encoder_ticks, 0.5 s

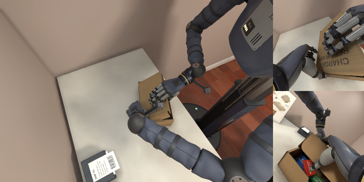R joints 20 21 -80 112 -40 -56 70, 391 94 128, 48 28 -83, 72 42 55, 96, tips 14 -9 124, 21 106 124, 4 106 125, -12 107 122, -28 103 103. L joints 39 37 -56 82 86 -64 -29, 476 131 84, -35 -10 -93, -47 88 9, 58, tips 15 2 124, 14 -97 125, 6 -44 74, -10 -40 66, -21 -39 60. Torso joints 874. Base. Camera 511 423 776, 0 -52 -85, -100 1 0
2271,2283,1137,3317,1591,1412,2850,96,14,-9,124,21,106,124,4,106,125,-12,107,122,-28,103,103,2489,2471,1413,2982,3021,1324,1722,58,15,2,124,14,-97,125,6,-44,74,-10,-40,66,-21,-39,60,874,0,0,2048

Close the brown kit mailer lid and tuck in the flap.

2281,2280,1143,3310,1613,1417,2843,96,14,-9,124,21,106,124,4,106,125,-13,107,122,-28,105,103,2482,2469,1414,2973,3029,1329,1702,42,10,-4,125,16,-94,126,6,-44,74,-10,-40,66,-21,-39,60,874,0,0,2048
